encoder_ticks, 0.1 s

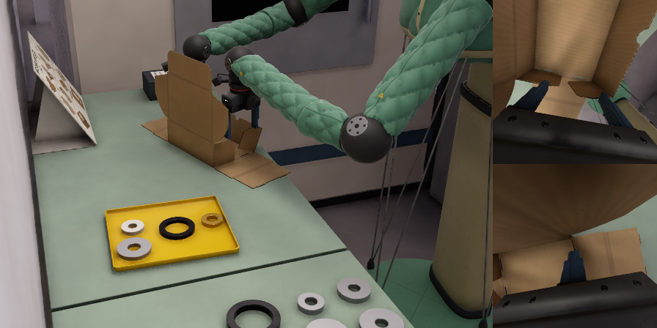R joints 38 40 -55 95 48 -68 11, 821 -207 87, 33 21 -92, 54 -84 0, 0. L joints 43 22 -68 101 48 -97 10, 648 -44 94, -2 -1 -100, -85 -53 2, 95. Torso joints 885. Base. Camera 928 1638 875, -15 -87 -47, -99 17 1
2485,2500,1427,3126,2595,1280,2170,0,2534,2295,1272,3199,2596,942,2164,95,885,0,0,2048

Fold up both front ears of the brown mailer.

2484,2499,1426,3122,2597,1281,2168,0,2536,2297,1269,3186,2586,952,2154,84,884,0,0,2048
